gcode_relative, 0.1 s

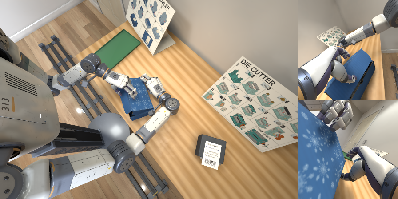R 506 45 83, -17 66 -73, -8 73 68, 64, tips 15 7 125, 24 86 125, 6 86 125, -10 40 67, -21 39 59. L 384 0 153, 8 -42 -91, -72 61 -34, 71, tips 15 -3 124, 24 -89 126, 6 -89 125, -10 -41 66, -22 -39 59. Base. Camera 429 -281 798, 7 31 -95, 90 -42 -7

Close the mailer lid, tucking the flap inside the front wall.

T1 G91 G1 X0.0 Y0.0 Z0.0 A0.0 B0.0 C0.0 S64.4
T2 G91 G1 X2.8 Y-0.7 Z-1.5 A0.0 B0.0 C0.0 S71.2
T2 M100 (thumb) 0.2 0.4 1.0
